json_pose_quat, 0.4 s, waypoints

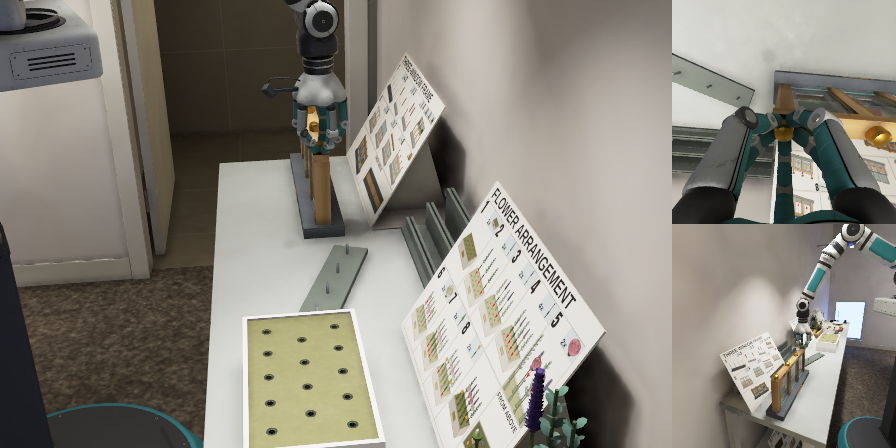R 572 -77 199, 0 0 -100, 94 35 0, 19, tips 0 -18 146, 17 -6 147, 10 14 146, -9 14 147, -17 -5 146. Base. Camera -77 -1439 784, 40 80 -45, 89 -45 -2
{"arm": {"position": [0.572, -0.077, 0.199], "rotation": [0.001, 0.570, 0.822, -0.002], "gripper": 0.019, "thumb": [0.000, -0.018, 0.146], "index": [0.017, -0.006, 0.147], "middle": [0.010, 0.014, 0.146], "ring": [-0.009, 0.014, 0.147], "little": [-0.017, -0.005, 0.146]}, "base": [0.000, 0.000, 0.000]}

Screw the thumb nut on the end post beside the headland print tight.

{"arm": {"position": [0.572, -0.076, 0.199], "rotation": [-0.001, 0.865, 0.502, 0.000], "gripper": 0.004, "thumb": [0.000, -0.008, 0.141], "index": [0.001, -0.001, 0.138], "middle": [0.003, 0.003, 0.139], "ring": [-0.001, -0.001, 0.138], "little": [-0.002, -0.001, 0.138]}, "base": [0.000, 0.000, 0.001]}
